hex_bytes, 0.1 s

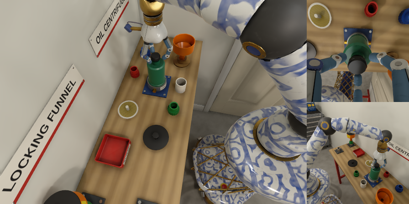R -18 466 485, 0 100 0, 66 0 75, 52, tips 0 -34 146, 29 17 147, -29 17 146. Base. Camera 665, -5 86 50, 100 6 0

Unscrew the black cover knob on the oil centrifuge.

8048077FC802804A9DA25800800800800800800800800800800800800
